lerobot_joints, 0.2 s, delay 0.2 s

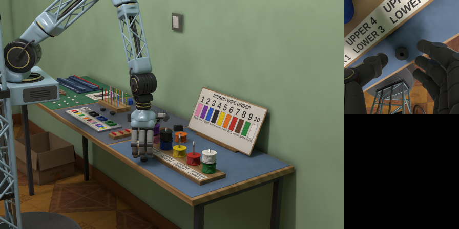R joints 28 43 -24 121 43 24 36, 428 -400 51, 0 0 -100, -53 -85 0, 48, tips 0 -36 176, 30 34 179, 0 35 178, -30 34 178. Torso joints 523. Base. Camera -384 -2140 821, 45 84 -31, 88 -47 1
{"j1.pos": 27.6, "j2.pos": 43.4, "j3.pos": -23.6, "j4.pos": 121.2, "j5.pos": 43.1, "j6.pos": 23.6, "j7.pos": 36.2, "grip.pos": 32, "thumb_x.pos": 0.0, "thumb_y.pos": -36.5, "thumb_z.pos": 176.3, "index_x.pos": 30.3, "index_y.pos": 34.2, "index_z.pos": 178.6, "middle_x.pos": 0.0, "middle_y.pos": 34.9, "middle_z.pos": 178.4, "ring_x.pos": -30.3, "ring_y.pos": 34.1, "ring_z.pos": 178.3, "t1.pos": 523.5, "forward.pos": 0.0, "left.pos": 0.0, "turn_left.pos": 0.0}

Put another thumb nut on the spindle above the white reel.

{"j1.pos": 29.8, "j2.pos": 45.9, "j3.pos": -20.7, "j4.pos": 120.6, "j5.pos": 45.1, "j6.pos": 21.0, "j7.pos": 34.3, "grip.pos": 26, "thumb_x.pos": 0.0, "thumb_y.pos": -32.1, "thumb_z.pos": 175.3, "index_x.pos": 30.3, "index_y.pos": 31.3, "index_z.pos": 178.0, "middle_x.pos": 0.0, "middle_y.pos": 31.6, "middle_z.pos": 177.9, "ring_x.pos": -30.3, "ring_y.pos": 31.3, "ring_z.pos": 177.8, "t1.pos": 523.5, "forward.pos": 0.1, "left.pos": 0.0, "turn_left.pos": 0.0}
